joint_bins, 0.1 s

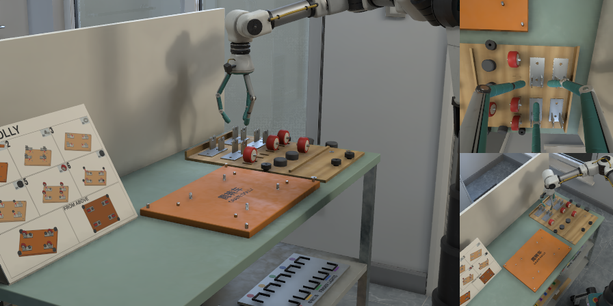R joints 43 90 -56 97 88 -76 80, 408 -647 120, 0 0 -100, 30 -95 0, 56, tips 0 -35 200, 30 17 200, -30 17 200. Torso joints 469. Base. Camera 1031 1456 636, -26 -93 -27, -96 27 0

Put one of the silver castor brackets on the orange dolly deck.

128 127 128 126 129 127 127 82 128 128 128 128 128 128 128 128 128 128 128 128 128
